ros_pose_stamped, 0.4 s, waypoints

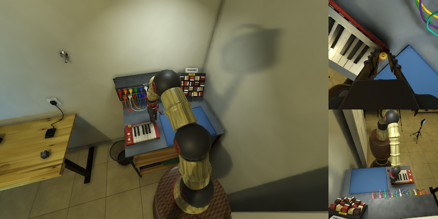R 615 -127 70, 0 0 -100, 42 -91 0, 30. Base. Camera 44 147 960, 54 -36 -77, -55 -84 0
pose: {position: {x: 0.6155, y: -0.1266, z: 0.0702}, orientation: {x: -0.977, y: -0.215, z: 0.001, w: 0.001}}
gripper: {position: 0.0296}
base: {forward: 0.0000, left: 0.0000, turn_left: 0.000}

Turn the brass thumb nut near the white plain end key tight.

pose: {position: {x: 0.6167, y: -0.1266, z: 0.0705}, orientation: {x: -0.751, y: -0.661, z: 0.001, w: 0.003}}
